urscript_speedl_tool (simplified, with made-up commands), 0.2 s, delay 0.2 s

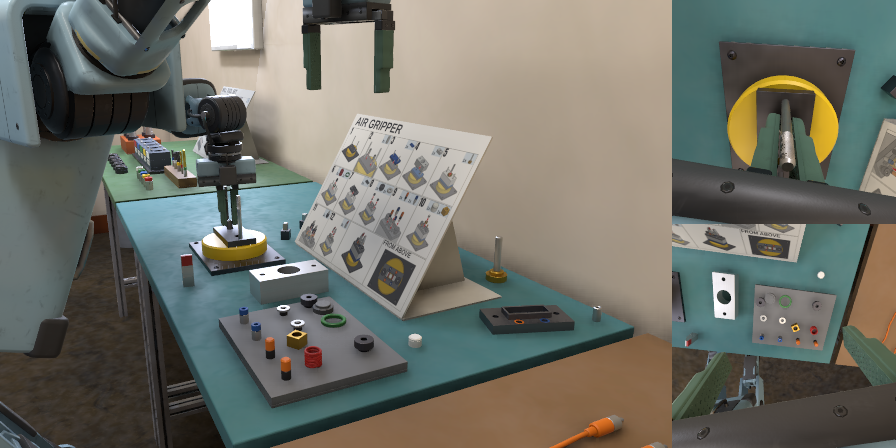R 13 32 777, 0 100 0, 72 0 -69, 110. L -217 311 1124, 1 100 0, 96 0 27, 11. Base. Camera 381, 0 28 96, 100 1 0

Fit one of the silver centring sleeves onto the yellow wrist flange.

right: speedl(in_tool([0.000, 0.000, 0.000, 0.00, 0.00, 0.00]), a=5)
right: rq_move(0)
left: speedl(in_tool([0.001, 0.000, 0.026, 0.00, 0.00, 0.00]), a=5)
left: rq_move(255)
set_base([0.000, 0.000, 0.00])
